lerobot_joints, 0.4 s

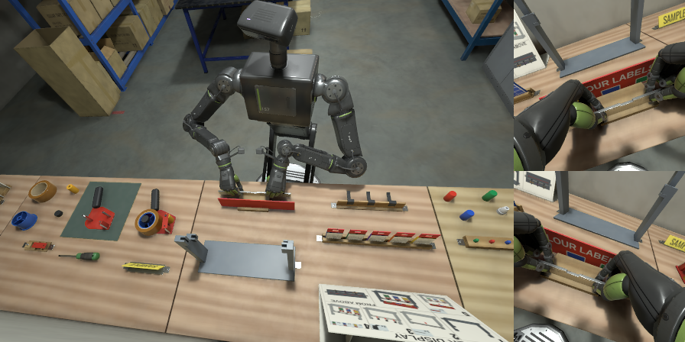R joints 15 46 -38 131 -150 66 -123, 387 -111 39, -2 37 -93, 99 13 3, 0, tips 15 41 124, 16 54 125, 6 44 71, -10 40 63, -21 39 57. L joints 32 26 -69 131 1 -94 95, 367 5 40, 11 -36 -93, -97 -22 -3, 0, tips 15 -40 124, 16 -54 125, 6 -44 72, -10 -40 64, -22 -39 57. Torso joints 453. Base. Camera 854 229 1011, -50 -26 -83, -28 95 -13
{"right_j1.pos": 15.1, "right_j2.pos": 45.7, "right_j3.pos": -38.1, "right_j4.pos": 131.3, "right_j5.pos": -150.4, "right_j6.pos": 65.6, "right_j7.pos": -122.9, "right_grip.pos": 0, "right_thumb_x.pos": 15.1, "right_thumb_y.pos": 40.6, "right_thumb_z.pos": 123.7, "right_index_x.pos": 16.3, "right_index_y.pos": 54.3, "right_index_z.pos": 125.4, "right_middle_x.pos": 6.4, "right_middle_y.pos": 43.7, "right_middle_z.pos": 71.3, "right_ring_x.pos": -9.9, "right_ring_y.pos": 40.2, "right_ring_z.pos": 63.2, "right_little_x.pos": -21.1, "right_little_y.pos": 39.5, "right_little_z.pos": 57.1, "left_j1.pos": 31.8, "left_j2.pos": 26.0, "left_j3.pos": -69.3, "left_j4.pos": 130.6, "left_j5.pos": 0.9, "left_j6.pos": -93.9, "left_j7.pos": 95.0, "left_grip.pos": 0, "left_thumb_x.pos": 15.2, "left_thumb_y.pos": -39.8, "left_thumb_z.pos": 124.4, "left_index_x.pos": 16.3, "left_index_y.pos": -53.7, "left_index_z.pos": 125.3, "left_middle_x.pos": 6.3, "left_middle_y.pos": -43.7, "left_middle_z.pos": 72.1, "left_ring_x.pos": -9.9, "left_ring_y.pos": -40.0, "left_ring_z.pos": 63.7, "left_little_x.pos": -21.5, "left_little_y.pos": -39.5, "left_little_z.pos": 56.8, "t1.pos": 453.4, "forward.pos": 0.0, "left.pos": 0.0, "turn_left.pos": 0.0}

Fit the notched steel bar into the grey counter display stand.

{"right_j1.pos": 17.1, "right_j2.pos": 46.1, "right_j3.pos": -37.4, "right_j4.pos": 133.1, "right_j5.pos": -148.6, "right_j6.pos": 68.2, "right_j7.pos": -122.1, "right_grip.pos": 0, "right_thumb_x.pos": 21.1, "right_thumb_y.pos": 81.7, "right_thumb_z.pos": 98.3, "right_index_x.pos": 26.0, "right_index_y.pos": 11.3, "right_index_z.pos": 93.7, "right_middle_x.pos": 6.4, "right_middle_y.pos": 43.8, "right_middle_z.pos": 66.3, "right_ring_x.pos": -9.8, "right_ring_y.pos": 40.3, "right_ring_z.pos": 58.2, "right_little_x.pos": -21.0, "right_little_y.pos": 40.2, "right_little_z.pos": 53.4, "left_j1.pos": 33.0, "left_j2.pos": 25.3, "left_j3.pos": -67.9, "left_j4.pos": 132.6, "left_j5.pos": 2.4, "left_j6.pos": -96.9, "left_j7.pos": 94.2, "left_grip.pos": 0, "left_thumb_x.pos": 22.0, "left_thumb_y.pos": -82.7, "left_thumb_z.pos": 98.3, "left_index_x.pos": 26.2, "left_index_y.pos": -11.9, "left_index_z.pos": 95.3, "left_middle_x.pos": 6.3, "left_middle_y.pos": -43.8, "left_middle_z.pos": 67.4, "left_ring_x.pos": -9.9, "left_ring_y.pos": -40.1, "left_ring_z.pos": 59.1, "left_little_x.pos": -20.4, "left_little_y.pos": -40.7, "left_little_z.pos": 53.9, "t1.pos": 453.5, "forward.pos": -0.1, "left.pos": 0.0, "turn_left.pos": 0.0}
